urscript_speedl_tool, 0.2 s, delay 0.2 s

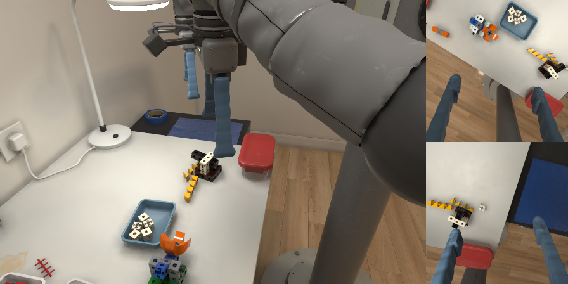R -72 329 820, 0 100 0, -16 0 99, 124. L 2 261 449, 0 100 0, -16 0 99, 124. Camera 553, -1 54 84, 100 2 0

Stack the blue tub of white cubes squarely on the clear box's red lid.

speedl(in_tool([0.000, 0.000, 0.000, 0.00, 0.00, 0.00]), a=5) # right
rq_move(0) # right
speedl(in_tool([0.030, 0.015, 0.036, 0.03, 0.05, -0.38]), a=5) # left
rq_move(21) # left
